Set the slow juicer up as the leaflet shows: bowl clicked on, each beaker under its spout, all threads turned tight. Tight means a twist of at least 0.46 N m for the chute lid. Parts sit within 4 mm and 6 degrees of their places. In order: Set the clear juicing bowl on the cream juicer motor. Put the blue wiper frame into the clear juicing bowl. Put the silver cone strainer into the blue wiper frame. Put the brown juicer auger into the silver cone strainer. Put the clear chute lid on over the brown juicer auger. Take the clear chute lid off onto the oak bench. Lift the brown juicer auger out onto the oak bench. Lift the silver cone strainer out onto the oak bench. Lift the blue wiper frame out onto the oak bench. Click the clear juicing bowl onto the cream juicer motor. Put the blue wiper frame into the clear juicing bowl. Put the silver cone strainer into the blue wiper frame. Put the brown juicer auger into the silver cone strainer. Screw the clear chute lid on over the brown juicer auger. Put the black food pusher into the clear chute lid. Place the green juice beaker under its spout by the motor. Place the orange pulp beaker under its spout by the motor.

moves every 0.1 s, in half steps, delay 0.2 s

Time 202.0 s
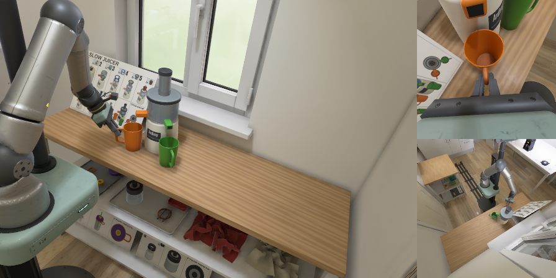C533 R432669502554584507513500401009e414548445

R502498499499496502500
R504496493499484502500
R503498488500474500500
R500502492500482500500
R501506498
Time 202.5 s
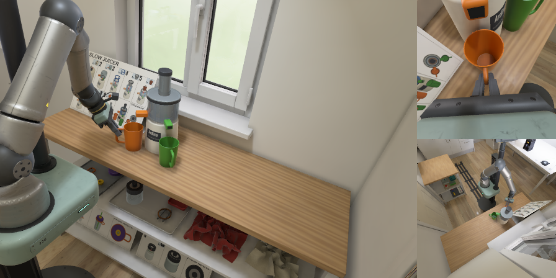C533 R432669501552585511521500402009e414547444

R500506500
hold
hold
R500506500499500502526
hold
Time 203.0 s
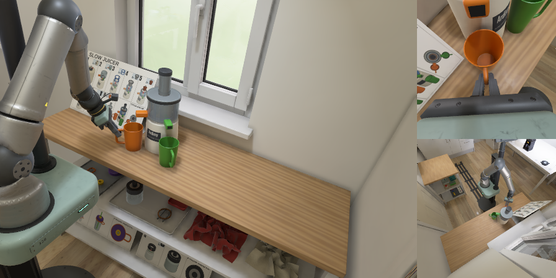C533 R432669500552584514526500403009e414545442

hold
hold
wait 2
R485490496
R470476490500500500515
R466458480
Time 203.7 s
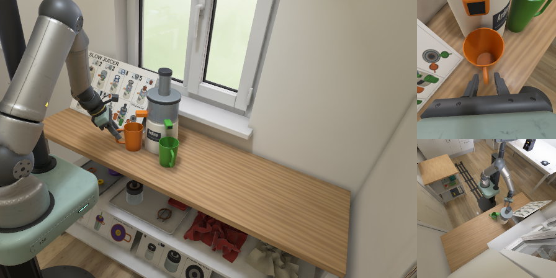C533 R432670500552584514526500403035e414546443

R474444474500500500539
R479432471
R482430468e498464433
R489456478e518482457
Re528500489
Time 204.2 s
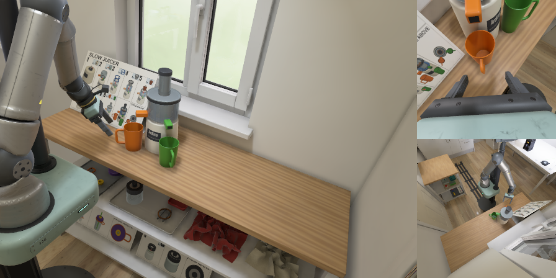C533 R425657495552584514526501403086e409537431

R499500502e532508505
Re534510505
R500498500500500500524e531508500
R495472488e504490472
R489440472e471468438
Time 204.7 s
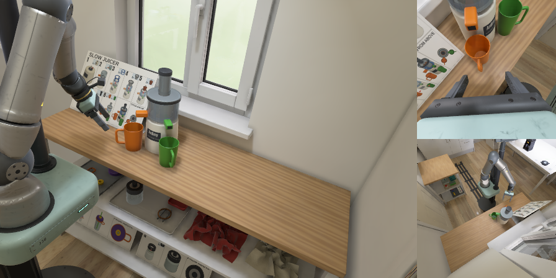C533 R423651492552584514526500403086e416536426

R486436469e460464433
R490452476e471476446
R495472488e486488469
hold
R500498500
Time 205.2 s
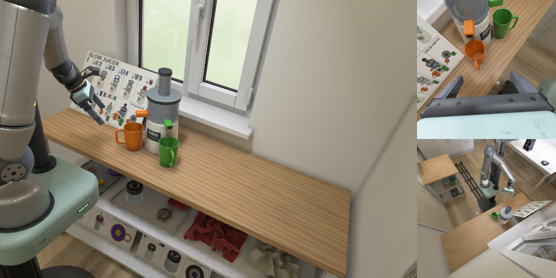C533 R421639486552584514526500403110e411530413

hold
hold
hold
hold
hold
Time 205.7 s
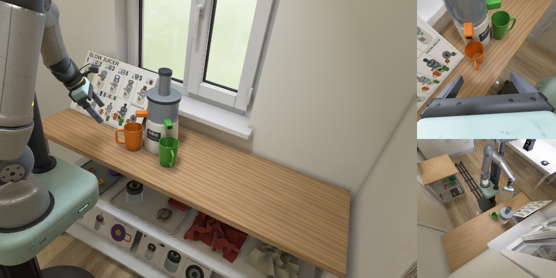C533 R421638486552584514526500403110e410530411

hold
hold
hold
hold
hold
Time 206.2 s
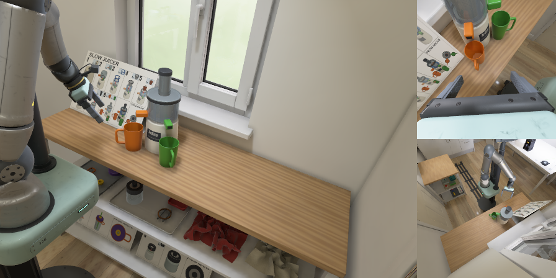C533 R421638486552584514526500403110e410530412

hold
hold
hold
hold
hold
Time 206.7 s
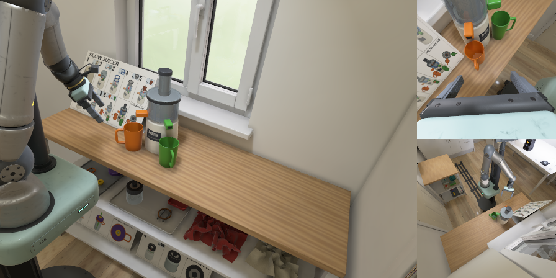C533 R421638486552584514526500403110e410530412

done
